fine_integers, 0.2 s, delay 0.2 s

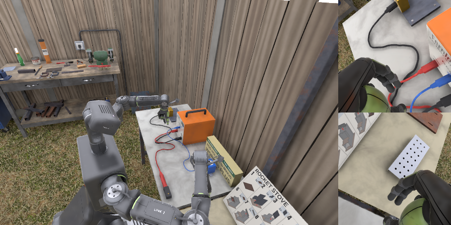R 451 -262 191, 17 35 -92, -21 -90 -38, 27, tips 14 25 124, 24 68 126, 6 67 125, -10 40 66, -22 39 59. L 546 333 185, 2 -38 -93, -14 -92 37, 27, tips 15 -26 124, 23 -68 125, 6 -68 125, -10 -40 63, -21 -39 58. Base. Camera 15 -667 1047, 40 73 -56, 89 -46 3
45087,-26211,19106,-27337,3344,-1754,2725,1422,2532,12384,2372,6770,12554,606,6744,12491,-960,3993,6585,-2159,3864,5934,54607,33300,18518,27496,-1817,646,2736,1470,-2559,12447,2323,-6812,12533,594,-6777,12540,-952,-4039,6273,-2144,-3900,5834,0,0,0

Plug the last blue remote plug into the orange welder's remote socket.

45145,-26195,19111,-27345,3345,-1756,2714,1372,2505,12381,2312,6789,12551,532,6759,12495,-964,3993,6569,-2133,3876,5900,51910,33685,19335,27456,-1815,524,2707,1512,-2596,12476,2318,-6792,12529,571,-6749,12576,-951,-4043,6558,-2142,-3892,5961,-5,-2,0
